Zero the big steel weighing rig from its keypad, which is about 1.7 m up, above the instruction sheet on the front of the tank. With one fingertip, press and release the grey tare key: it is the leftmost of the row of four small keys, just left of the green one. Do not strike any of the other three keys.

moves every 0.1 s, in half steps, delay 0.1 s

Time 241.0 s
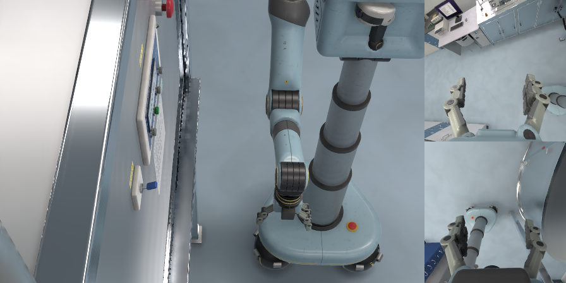C555 R547871448500600500400500504104e550840523 L734725506519573434410539517104e748739594

hold
R495490493498500504500
R488474480495502509500
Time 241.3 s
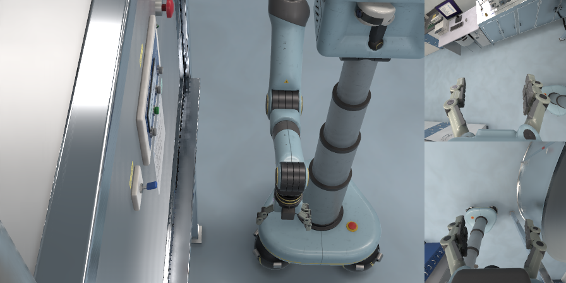C555 R547870448500600500400500504104e550840523 L734725506519573434410539517104e748739594

R482454466491502513500
R476438456489504517500
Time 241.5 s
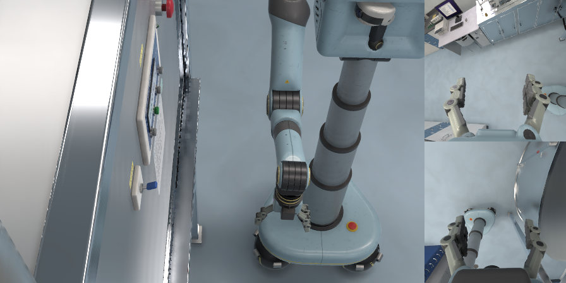C555 R545867445496600497400496505104e550839522 L734725506519573434410539517104e748739594

R469422447487504520500 L499498502
R464410445487504525500
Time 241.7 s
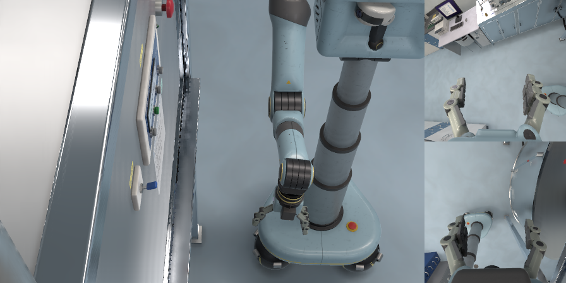C555 R543860440490599493401490507104e551836518 L734725506519573434410539517104e748739594

R461404446487506525500
R462402448487506525500
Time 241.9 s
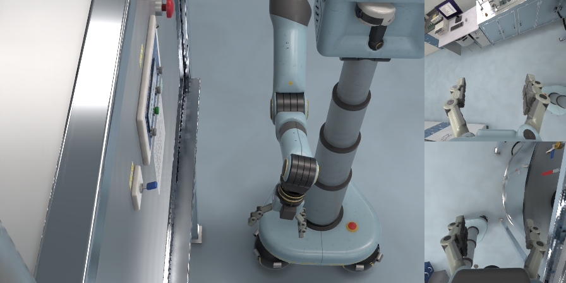C555 R539850434481597489402482509104e551832513 L734725506519573434410539517104e748739595

R465398450487506525500 L500500500
R465396455487506525500
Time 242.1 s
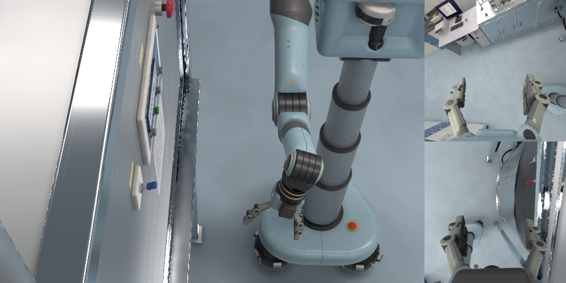C555 R534840429472595485404474512104e552826508 L734725506519573434410539517104e748739595

R465394459489506526500
R464394461489506526500
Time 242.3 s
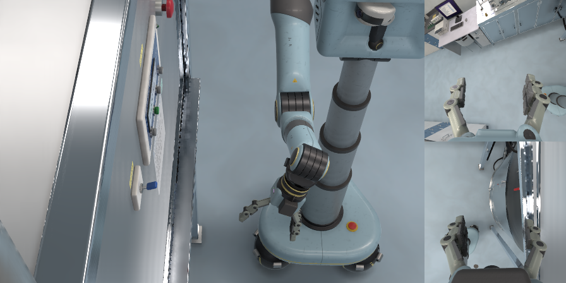C555 R531829424463591482407466516104e553820503 L734725506519573434410539517104e748739594

R466392462489504526500
R469392465489504526500
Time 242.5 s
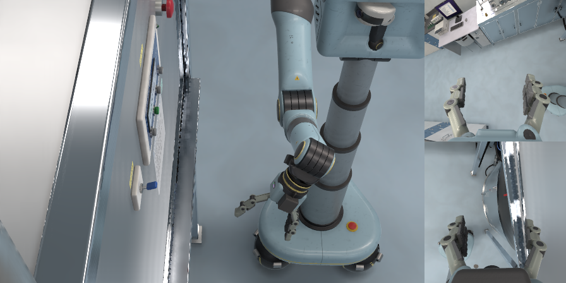C555 R527817420455587479411458519104e554814498 L734725506519573434410539517104e748739594

R468390470489506526500
R467390472486506527500
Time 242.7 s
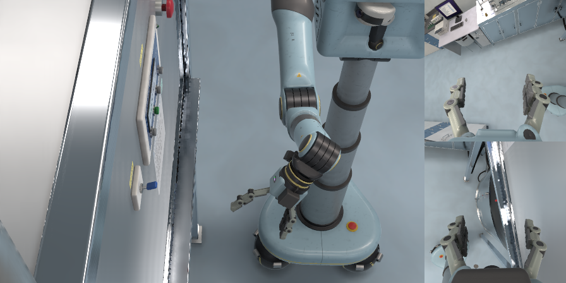C555 R524806416447581477416451522104e554807495 L734725506519573434410539517104e748739594

R467390473488504527500
R466390475489504526500
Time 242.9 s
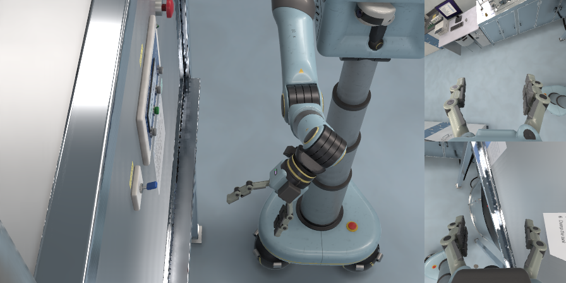C555 R520794413439575474421444527104e555801492 L734725506519573434410539517104e748739594

R465388477489504526500
R462388478489504526500
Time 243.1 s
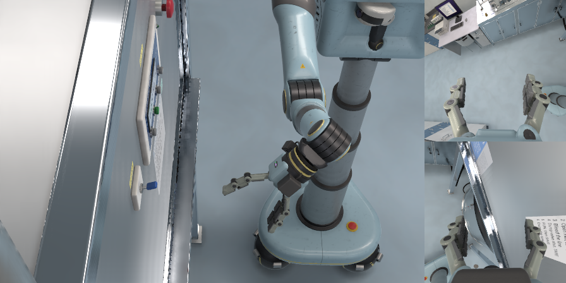C555 R517783410432568473427438530104e555794489 L734725506519573434410539517104e748739594

R460388481489504526500
R457390482488504527500
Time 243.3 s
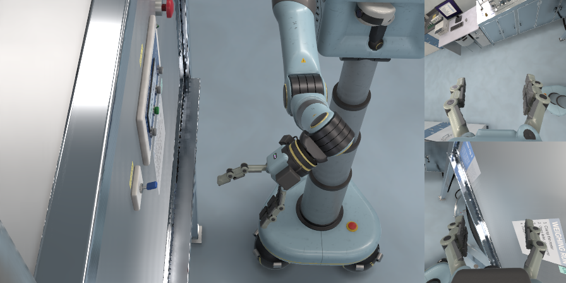C555 R513771408425560472434433533104e555787488 L734725506519573434410539517104e748739594

R452392484488502527500
R445396485489502526500
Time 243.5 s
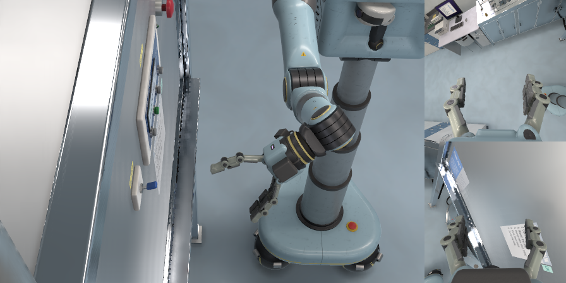C555 R508759406419551471441428537104e554780486 L734725506519573434410539517104e748739594

R441404487488502523500
R441416492489502521500
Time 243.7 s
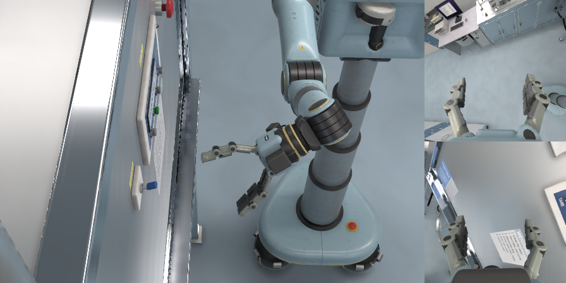C555 R502748404415543470448425541104e552773486 L734725506519573434410539517104e748739594

R446432494491500518500
R450448496493500514500
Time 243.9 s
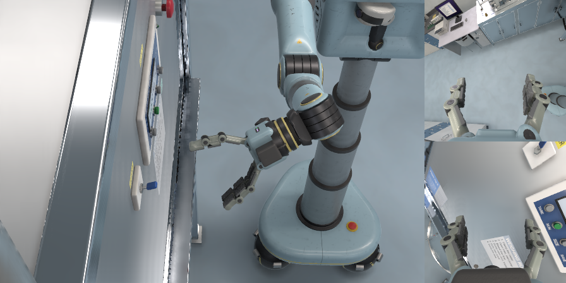C555 R496740404412535469454423544104e549767486 L734725506519573434410539517104e748739594

R461464497494500511500
R470474498496500507500
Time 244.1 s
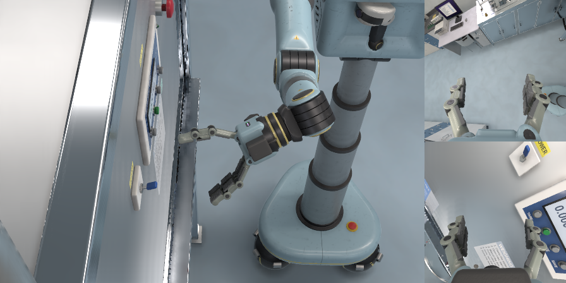C555 R491735403410530469458422546104e547764486 L734725506519573434410539517104e748739594

R482484500497500505500
R493492501
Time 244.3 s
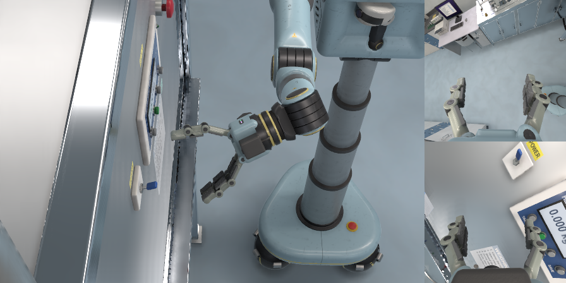C555 R488732403409528468459422547104e545762486 L734725506519573434410539517104e748739594

hold
hold
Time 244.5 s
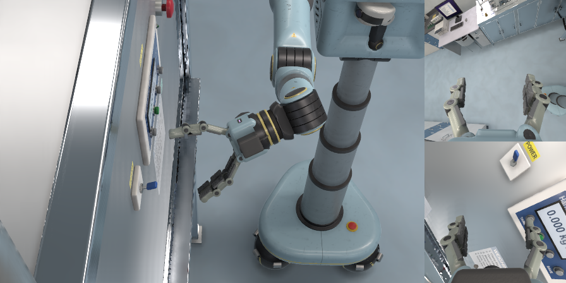C555 R488732403409527468460421547104e545762486 L734725506519573434410539517104e748739594

hold
R496498500
R491496500
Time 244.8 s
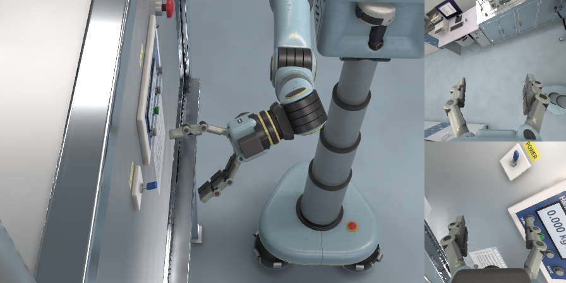C555 R488732403409527468460421547104e545762486 L734725506519573434410539517104e748739594

R488496501
R488498501
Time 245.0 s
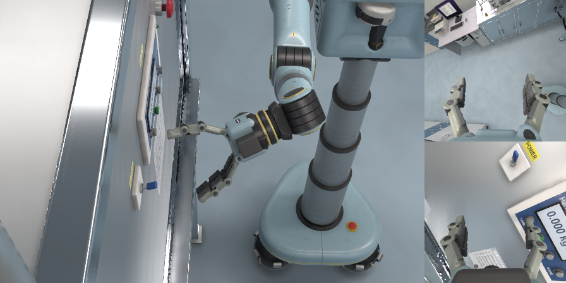C555 R487732403409527468460421547104e544761486 L734725506519573434410539517104e748739594

R488498501
R488498501
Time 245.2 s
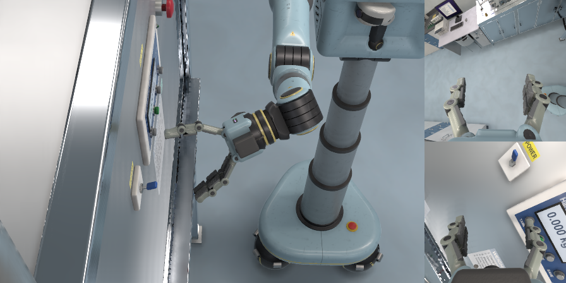C555 R486732403409527468460421547104e544761486 L734725506519573434410539517104e748739594

R488498501
R488498501
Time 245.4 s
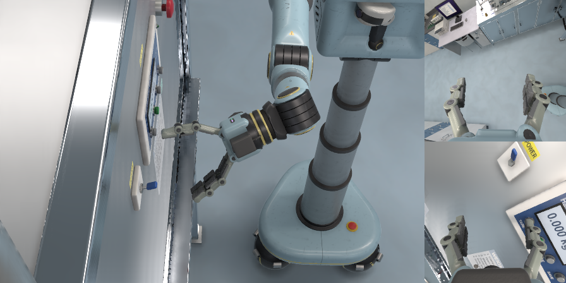C555 R485731403409527468460421547104e543761487 L734725506519573434410539517104e748739594

R490498502
R490498502
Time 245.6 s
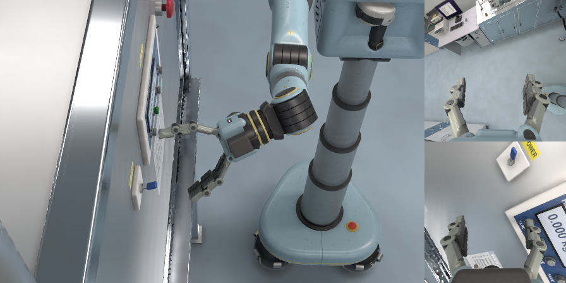C555 R483731403409527468460421547104e542760487 L734725506519573434410539517104e748739594

R490498502
R488498501
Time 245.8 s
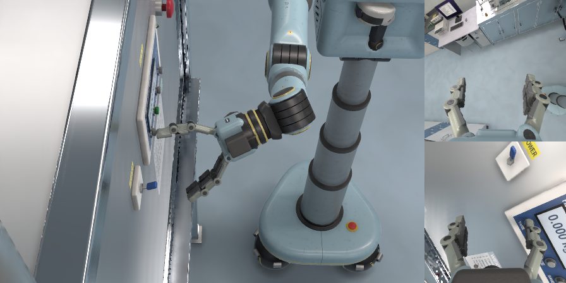C555 R483731403409527468460421547104e542760487 L734725506519573434410539517104e748739594

R487500500
R486500501
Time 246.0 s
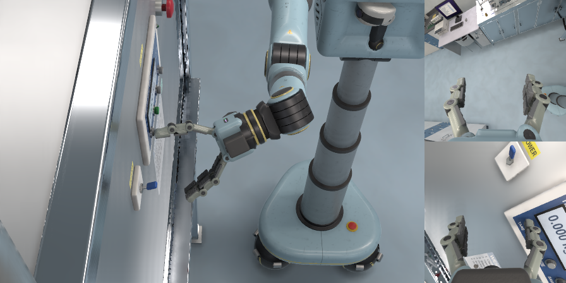C555 R482731403409527468460421547104e541760487 L734725506519573434410539517104e748739594

R483500502
R481502501
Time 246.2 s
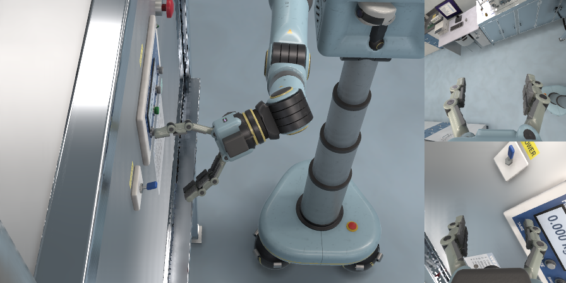C555 R482731403409526468461421548104e541760487 L735725506519573434410539517104e748739595

R496502498
hold
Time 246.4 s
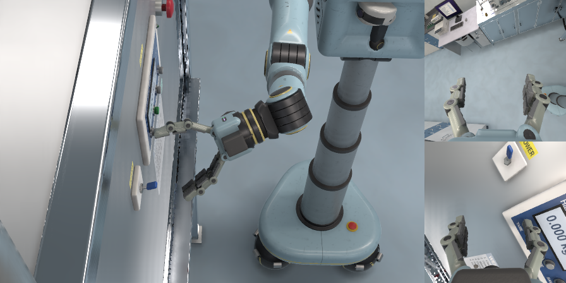C555 R481731403409526469461421548104e541760487 L735725506519573434410539517104e748739595

R496504498
hold
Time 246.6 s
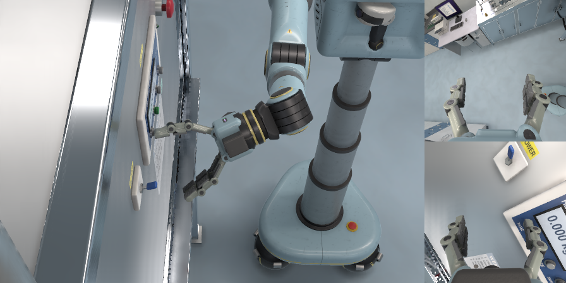C555 R481731403409526469461421548104e541759487 L734725506519573434410539517104e748739595

R495502502
hold
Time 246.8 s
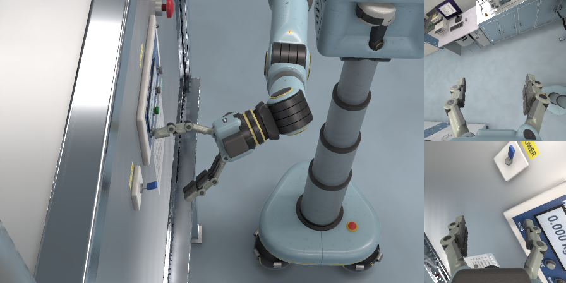C555 R482731403409526469461421548104e541760487 L734725505519573434410539517104e748739594

R497502501
R509502500
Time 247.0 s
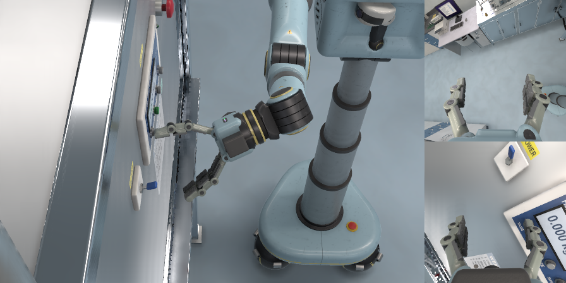C555 R482731403409526468461421547104e541760487 L735725506519573434410539517104e748739594

R527506501502500496500
R547516500503500495500
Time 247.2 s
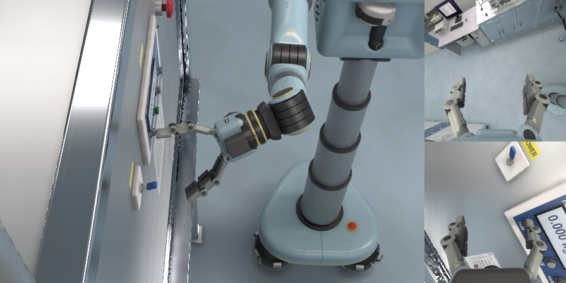C555 R483731403409527469460421547104e542760487 L734725506519573434410539517104e748739594

R563532501503498490500
R572556504506498485500
